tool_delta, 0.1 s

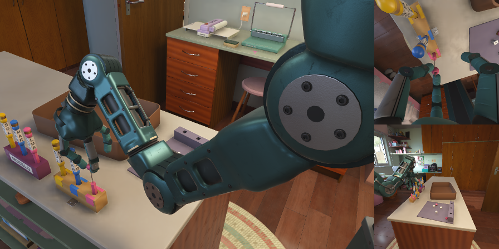R -208 464 497, 9 100 -4, 99 -9 11, 50, tips 0 -16 153, 56 32 153, -16 9 153. Base. Camera 614, 3 56 83, 100 -6 0

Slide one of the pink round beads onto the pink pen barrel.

R501498521500500500499t500500499i500500500m500499499 B500500500
